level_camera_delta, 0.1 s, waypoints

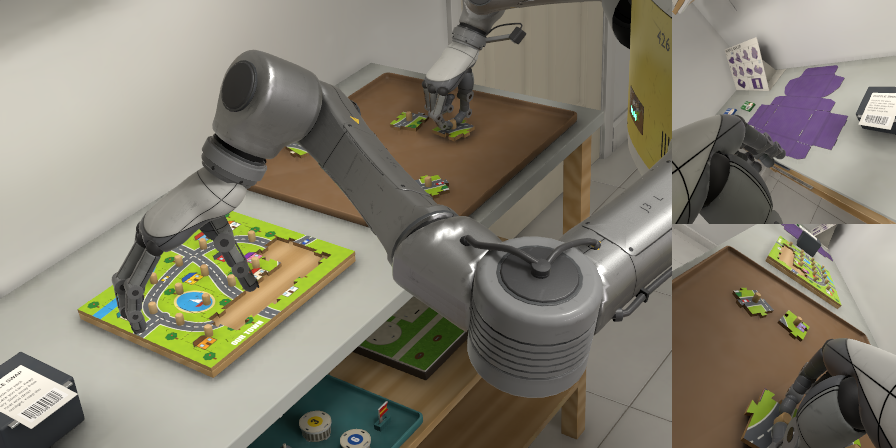R 125 941 1868, 0 100 0, -78 0 -63, 0, tips 18 39 122, 19 64 123, 7 47 77, -11 44 68. L -216 653 962, 1 100 0, 94 -1 35, 104, tips 9 10 133, 25 -112 135, 6 -113 135, -11 -113 131. Base. Camera 1764, -5 52 85, 100 10 0

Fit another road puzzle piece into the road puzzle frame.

R497480496500510500501t500504499i500496499m500500499r500500498 L500500500500501500500 B500500500
